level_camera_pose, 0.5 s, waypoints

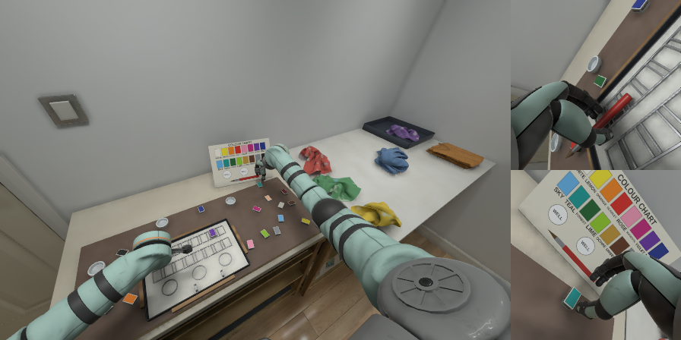R 46 550 647, 0 100 0, -38 0 93, 37, tips 13 15 104, 18 64 105, 4 64 105. L -282 584 283, -12 99 -9, 58 0 -81, 26, tips 13 -20 104, 17 -58 105, 4 -59 105. Base. Camera 627, 3 62 78, 100 -4 0
R511637412500600500462500593037t500500500i500500500m500500500 L430646321488599491558500419026t500500500i500500500m500500500 B500500500

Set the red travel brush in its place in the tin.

R511637412500600500462500592037m500499500 L429646321488599491558500419010t500492500i500507500m500509500
